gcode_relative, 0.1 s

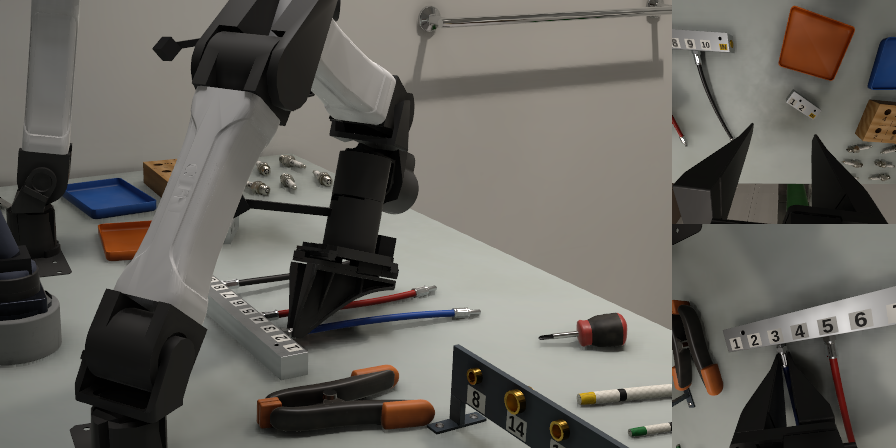R 280 -96 822, -28 -26 -92, -9 97 -24, 10. L 311 242 955, 0 2 -100, 4 100 2, 75. Camera -97 -1124 1278, 36 88 -30, 93 -37 2

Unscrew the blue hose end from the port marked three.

T1 G91 G1 X0.2 Y-0.7 Z-0.3 A7.8 B1.3 C0.1 S0.4
